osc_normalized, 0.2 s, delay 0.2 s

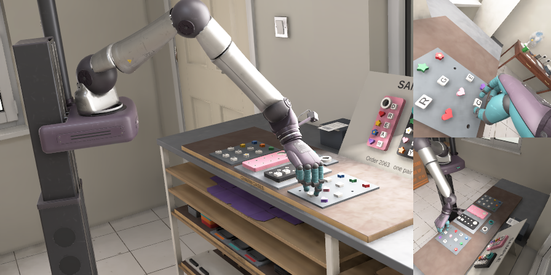R 589 -257 45, 0 0 -100, 34 -94 0, 13, tips 15 27 125, 15 67 126, 6 44 74, -10 40 66, -22 39 60. Base. Camera 145 -1604 639, 12 95 -29, 98 -16 -10

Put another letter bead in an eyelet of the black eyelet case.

[0.000, 0.003, 0.001, 0.000, 0.000, 0.000, 0.73, 0.000, 0.000, 0.000, 0.000, 0.000, 0.000, 0.000, 0.000, 0.000, 0.000, 0.000, 0.000, 0.000, 0.000, 0.000, 0.000, 0.000, 0.000]
